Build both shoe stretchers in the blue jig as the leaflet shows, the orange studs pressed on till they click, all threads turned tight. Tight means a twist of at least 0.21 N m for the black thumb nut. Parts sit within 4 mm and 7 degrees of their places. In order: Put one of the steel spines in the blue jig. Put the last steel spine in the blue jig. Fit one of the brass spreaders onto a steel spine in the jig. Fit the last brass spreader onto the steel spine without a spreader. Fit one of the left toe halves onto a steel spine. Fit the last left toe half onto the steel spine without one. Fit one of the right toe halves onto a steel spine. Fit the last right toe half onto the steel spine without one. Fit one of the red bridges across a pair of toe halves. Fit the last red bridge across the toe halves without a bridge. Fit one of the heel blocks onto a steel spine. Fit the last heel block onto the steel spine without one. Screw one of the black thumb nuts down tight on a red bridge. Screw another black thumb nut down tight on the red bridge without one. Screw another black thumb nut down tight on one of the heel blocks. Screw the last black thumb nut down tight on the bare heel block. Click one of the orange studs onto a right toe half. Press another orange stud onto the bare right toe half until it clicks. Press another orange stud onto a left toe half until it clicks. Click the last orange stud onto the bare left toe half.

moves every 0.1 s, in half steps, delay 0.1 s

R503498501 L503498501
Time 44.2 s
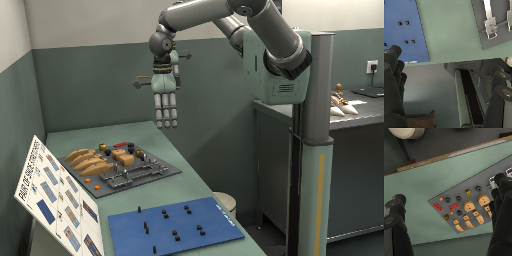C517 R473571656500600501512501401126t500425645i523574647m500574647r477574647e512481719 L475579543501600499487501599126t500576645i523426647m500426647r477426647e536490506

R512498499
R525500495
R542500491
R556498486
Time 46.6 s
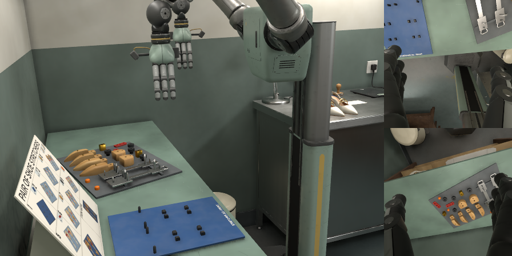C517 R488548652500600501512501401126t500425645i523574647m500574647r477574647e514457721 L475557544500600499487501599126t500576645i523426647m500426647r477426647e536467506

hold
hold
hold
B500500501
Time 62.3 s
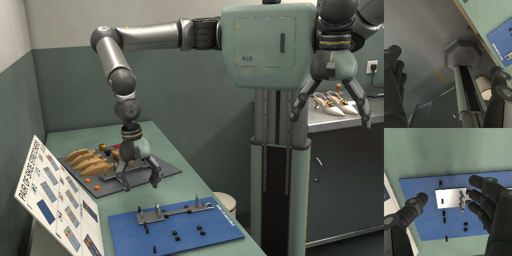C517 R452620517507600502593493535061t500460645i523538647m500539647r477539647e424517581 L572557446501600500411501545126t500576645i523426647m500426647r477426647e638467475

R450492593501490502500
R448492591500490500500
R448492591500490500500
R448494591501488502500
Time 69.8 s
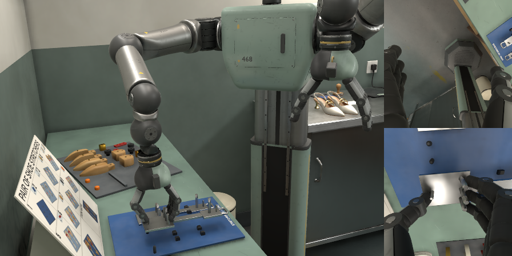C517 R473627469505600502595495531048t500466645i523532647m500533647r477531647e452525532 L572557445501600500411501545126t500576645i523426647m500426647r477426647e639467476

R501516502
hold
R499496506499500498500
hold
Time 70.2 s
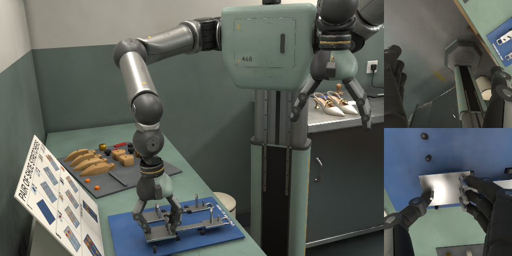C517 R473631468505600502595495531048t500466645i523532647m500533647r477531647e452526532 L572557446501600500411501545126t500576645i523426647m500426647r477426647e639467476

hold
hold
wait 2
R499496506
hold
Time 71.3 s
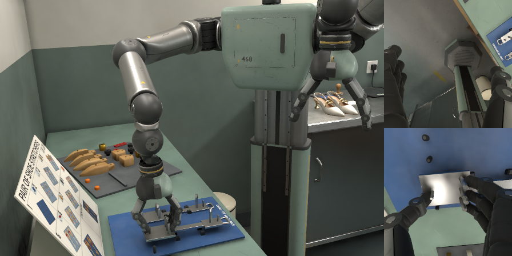C517 R472631469505600502595495531048t500466645i523532647m500533647r477531647e452527533 L572557446501600500411501545126t500576645i523426647m500426647r477426647e639467476

R501506504500500493500
R501506504
R501504504
R499502503
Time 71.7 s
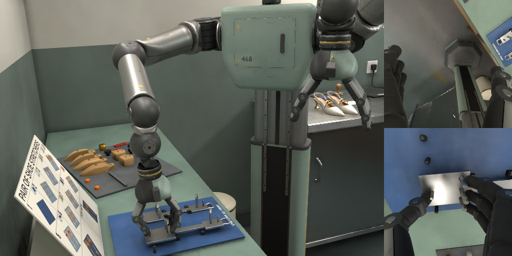C517 R473633469508600501595492531048t500466645i523532647m500533647r477531647e452528533 L572557446501600500411501545126t500576645i523426647m500426647r477426647e639467476

R499500503
hold
R501498504
R499498503
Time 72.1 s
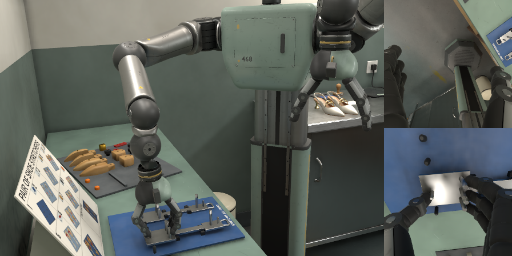C517 R473634469508600501595492531048t500466645i523532647m500533647r477531647e452529533 L572557446501600500411501545126t500576645i523426647m500426647r477426647e639467476

R499502503
R502504503
R502504503
R501502502
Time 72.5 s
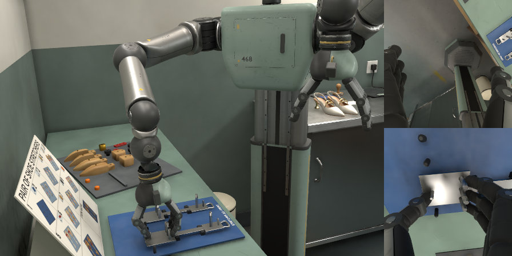C517 R473636469508600501595492531048t500466645i523532647m500533647r477531647e452529533 L572557446501600500411501545126t500576645i523426647m500426647r477426647e639467476

R499500503
R501498504
hold
hold
R501500502500500500500t500521495i500488498m500488498r500490498
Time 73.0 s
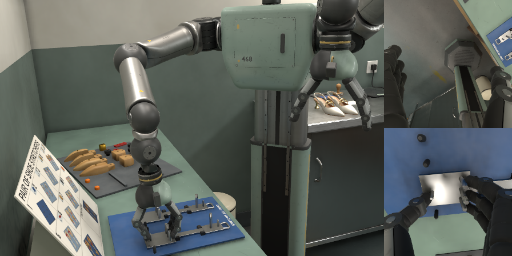C517 R472636469508600501595492531048t500466645i523532647m500533647r477531647e453530533 L572557446501600500411501545126t500576645i523426647m500426647r477426647e639467476

Rt500507498i500496499m500496499r500496499
R501498504t500499500i500501500m500501500r500501500
hold
R499496503i500501500m500501500r500501500
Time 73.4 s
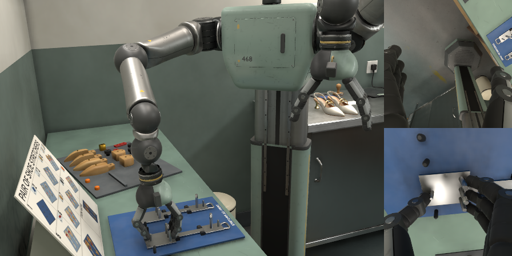C517 R473636469507600501595493531052t500464645i523534647m500534647r477532647e453530533 L572557446501600500411501545126t500576645i523426647m500426647r477426647e638467476

R499494503t500499500i500501500m500501500r500501500e505490494
R499486503t500498500i500503500m500503500r500503500e502488499
R501476504t500495500i500505500m500505500r500507500e499488498
R501466504t500495500m500504500r500506500
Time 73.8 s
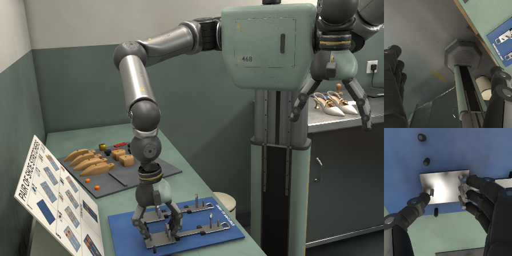C517 R472634469507600502595492531056t500463645i523536647m500536647r477535647e452528533 L572557446501600500411501545126t500576645i523426647m500426647r477426647e638467476

R501458502t500497500i500502500r500504500
R499464503r500501500
R499472503
R499484503
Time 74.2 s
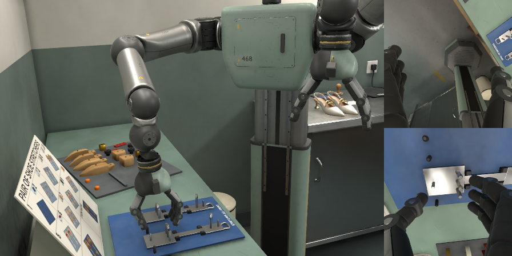C517 R473626469508600501595492531061t500460645i523539647m500539647r477539647e450523534 L572557446501600500411501545126t500576645i523426647m500426647r477426647e638467476

R499494503
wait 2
Rt500498501i500503501m500502500r500503501
Rt500489503i500515501m500510502r500515501
Rt500479503i500541496m500523502r500541496
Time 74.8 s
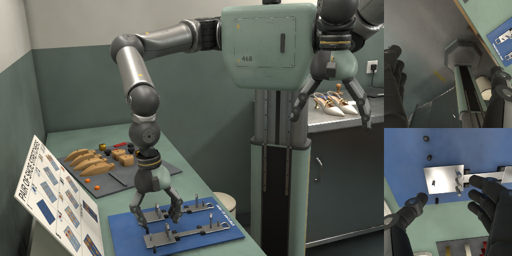C517 R473626469508600502595492531063t500459645i523540647m500539647r477540647e450523534 L572557446501600500411501545126t500576645i523426647m500426647r477426647e638467476

Rt500470500i500552488m500530500r500552488
Rt500473498i500544486m500526498r500544486
Ri500527486m500516497r500527486
Ri500514490r500514490
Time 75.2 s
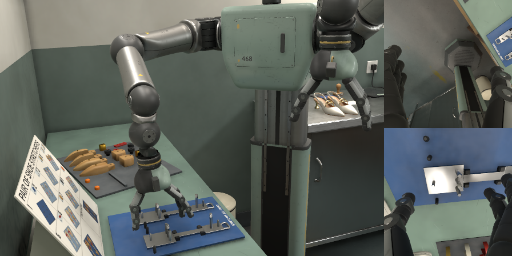C517 R473626469508600502595492531121t500431647i523592637m500570648r477592637e450523534 L572557446501600500411501545126t500576645i523426647m500426647r477426647e638467476

Ri500508493r500508493
Ri500505496
R499490503t500502500m500497500
R501478504t500506500m500493500
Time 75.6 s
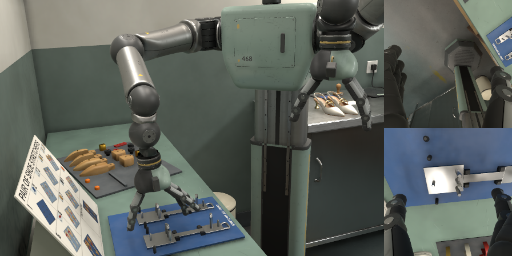C517 R473626469508600502595492531126t500425645i523603629m500574647r477602629e450523534 L572557446501600500411501545126t500576645i523426647m500426647r477426647e638467476

R498470511t500510500m500490500
R494468526500498500500t500510499m500489499
R485472549t500509499m500489499
R476480572500496500500t500508499m500489500
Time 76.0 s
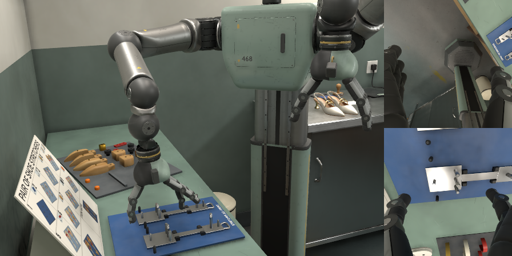C517 R472620473507600502594493532109t500435645i523603629m500562647r477603629e445519539 L572557446501600500411501545126t500576645i523426647m500426647r477426647e639467476

R469488589500496500500t500507499m500489500
R467496600500496500500t500506500m500489501
R467500605500496500500t500507500m500488500
R469502604501494502500t500508500m500488500e458492580
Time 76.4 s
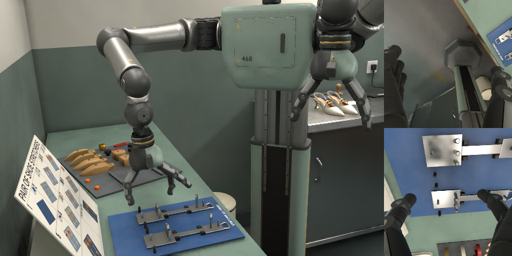C517 R465618492507600501593493535089t500443645i523603629m500549647r477603629e433518557 L572557446501600500411501545126t500576645i523426647m500426647r477426647e639467476

R469502604501494502500t500509500m500489500
R471502602501496502500t500509500m500489500
R472502604501496502500t500509500m500488500
R470502605500494500500t500509500m500488500
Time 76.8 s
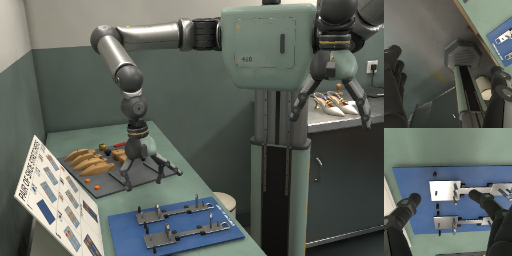C517 R458619514505600502592494538067t500451645i523603629m500536647r477603629e425517577 L572557446501600500411501545126t500576645i523426647m500426647r477426647e638468476

R472504604500494500500t500509500m500495500
R475504605501496502500t500509500m500495500
R475502605499496503500t500510500m500497500
R476502603499494503500t500511500
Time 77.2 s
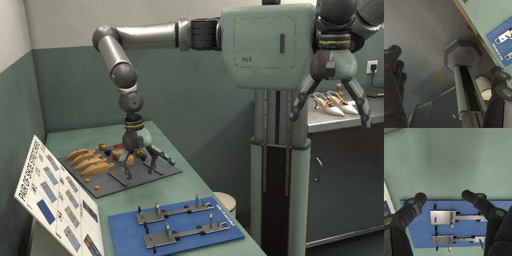C517 R452620537505600501591495542049t500460645i523603629m500528647r477603629e423518601 L572557446501600500411501545126t500576645i523426647m500426647r477426647e638468476

R479502607t500505500
R479502607501496502500t500507499i500499501m500489497r500498502
R479504607501494502500t500501500i500500499m500499500r500500501
R482504605500494500500t500504500m500501500
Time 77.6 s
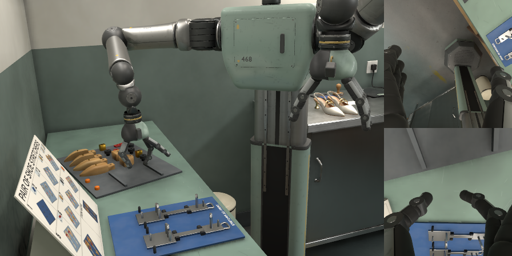C517 R446620560503600501589496545036t500468645i523602629m500522646r477602629e428520627 L572557446501600500411501545126t500576645i523426647m500426647r477426647e638468476

R483502606498496501500t500506499i500500499m500497499r500499500
R484502608499496503500t500504500m500503501r500499500e566506615
R486502607501496502500i500502498r500502498e569500601
R486502607501494502500i500502498e574490590
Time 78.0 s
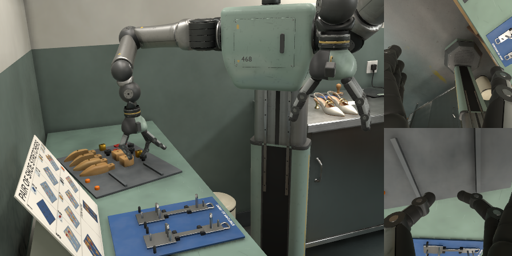C517 R442621583503600501587497549032t500473645i523598633m500522646r477599633e442520652 L572557446501600500411501545126t500576645i523426647m500426647r477426647e638468476

R484502608499494503500r500504496
R486502604499496503500m500501500r500504496
R489504607501496502500i500502498
R487506606499494503500e582486556
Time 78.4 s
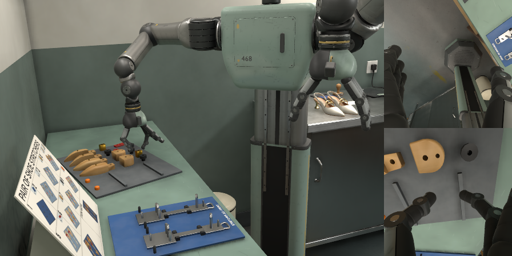C517 R439622606502600501585498552034t500473645i523597634m500525647r477599632e461516669 L572557446501600500411501545126t500576645i523426647m500426647r477426647e638467475

R489512597e574492544
R492520583499496503500i500504497e554496529
R494524562e533498516
R498526536e512506507
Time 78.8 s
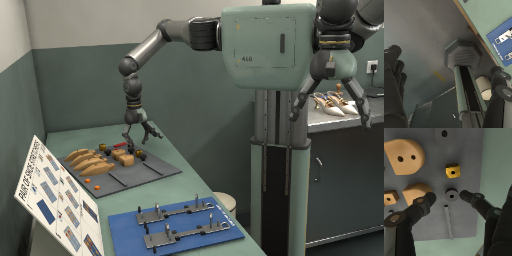C517 R437626626500600500584499555035t500473645i523596635m500525647r477599632e474515676 L572557446501600500411501545126t500576645i523426647m500426647r477426647e638468475

R500520517i500504496e501508502
R501508504i500504496
hold
Ri500503498
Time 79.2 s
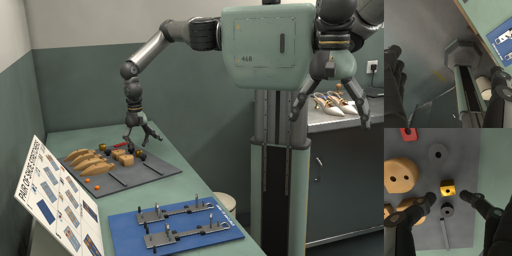C517 R436629629500600500584500555035t500473645i523599633m500525647r477599632e474516677 L572557446501600500411501545126t500576645i523426647m500426647r477426647e638468475

hold
Ri500504496
hold
R504498499i500502498
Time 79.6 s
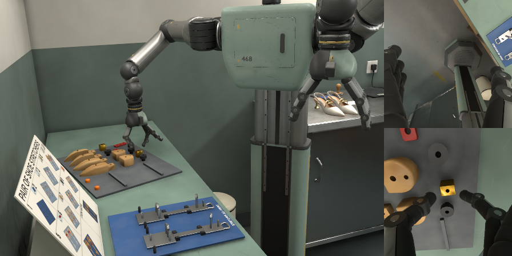C517 R436629629500600500584500555035t500473645i523601630m500525647r477599632e474516677 L572557446501600500411501545126t500576645i523426647m500426647r477426647e638468475

hold
hold
hold
R502508499500494500500
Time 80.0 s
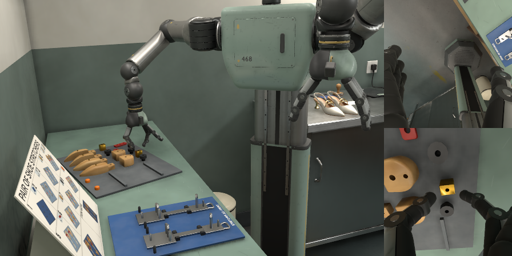C517 R436629629500600500584500555035t500473645i523603629m500525647r477599632e474516677 L572557446501600500411501545126t500576645i523426647m500426647r477426647e638468475

R502516499502492499500
R502522499502494499500
R503524501
R503520501
